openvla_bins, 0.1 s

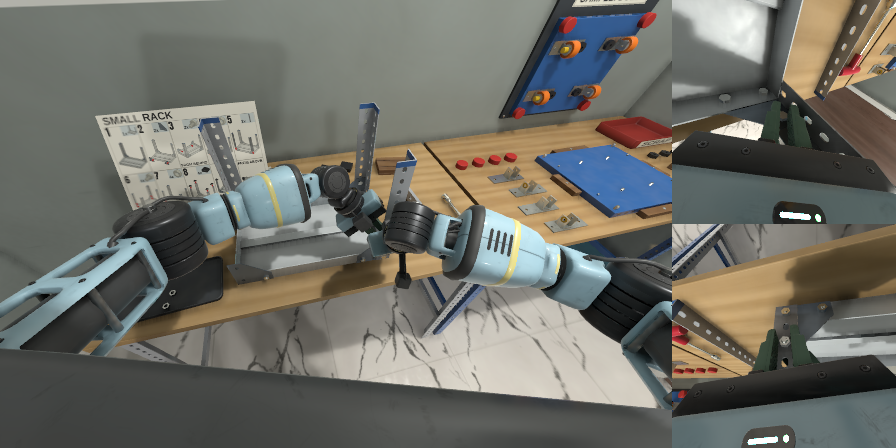R 129 58 614, 3 25 97, -97 25 -3, 18. L 119 31 633, 65 58 50, 76 -55 -35, 12. Base. Head 5 49. Camera 575, 0 -66 -75

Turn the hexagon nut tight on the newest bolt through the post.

128 128 128 129 131 126 42 128 128 128 128 128 128 0 128 128 128 128 128
